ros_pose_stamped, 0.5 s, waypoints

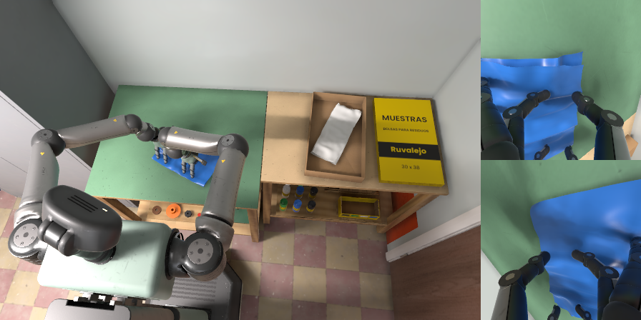R 577 -70 843, 36 -18 -91, -81 42 -41, 34, tips 0 -26 145, 23 102 130, 0 25 147, -23 103 129. L 643 66 841, 36 -18 -92, 82 -41 40, 34, tips 0 27 145, 23 -103 128, 0 -25 146, -23 -104 128. Base. Camera -48 -402 2150, 42 10 -90, 10 -99 -6
right_pose: {position: {x: 0.5771, y: -0.0702, z: 0.8427}, orientation: {x: -0.508, y: 0.836, z: -0.177, w: 0.111}}
right_gripper: {position: 0.0338}
right_thumb: {thumb_x: 0.0000, thumb_y: -0.0264, thumb_z: 0.1453}
right_index: {index_x: 0.0230, index_y: 0.1015, index_z: 0.1297}
right_middle: {middle_x: 0.0000, middle_y: 0.0251, middle_z: 0.1466}
right_ring: {ring_x: -0.0230, ring_y: 0.1028, ring_z: 0.1288}
left_pose: {position: {x: 0.6428, y: 0.0658, z: 0.8408}, orientation: {x: 0.834, y: 0.512, z: 0.107, w: 0.175}}
left_gripper: {position: 0.0338}
left_thumb: {thumb_x: 0.0000, thumb_y: 0.0267, thumb_z: 0.1451}
left_index: {index_x: 0.0230, index_y: -0.1031, index_z: 0.1284}
left_middle: {middle_x: 0.0000, middle_y: -0.0248, middle_z: 0.1464}
left_ring: {ring_x: -0.0230, ring_y: -0.1038, ring_z: 0.1281}
base: {forward: 0.0000, left: 0.0000, turn_left: 0.000}

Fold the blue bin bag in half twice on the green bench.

right_pose: {position: {x: 0.5295, y: -0.0837, z: 0.8413}, orientation: {x: -0.364, y: 0.908, z: -0.193, w: 0.081}}
right_gripper: {position: 0.0335}
right_thumb: {thumb_x: 0.0000, thumb_y: -0.0265, thumb_z: 0.1453}
right_index: {index_x: 0.0230, index_y: 0.1021, index_z: 0.1296}
right_middle: {middle_x: 0.0000, middle_y: 0.0251, middle_z: 0.1465}
left_pose: {position: {x: 0.6360, y: 0.0213, z: 0.8402}, orientation: {x: 0.905, y: 0.370, z: 0.082, w: 0.195}}
left_gripper: {position: 0.0337}
left_thumb: {thumb_x: 0.0000, thumb_y: 0.0268, thumb_z: 0.1451}
left_index: {index_x: 0.0230, index_y: -0.0995, index_z: 0.1323}
left_middle: {middle_x: 0.0000, middle_y: -0.0249, middle_z: 0.1464}
left_ring: {ring_x: -0.0230, ring_y: -0.1011, ring_z: 0.1307}
base: {forward: 0.0001, left: 0.0000, turn_left: 0.000}
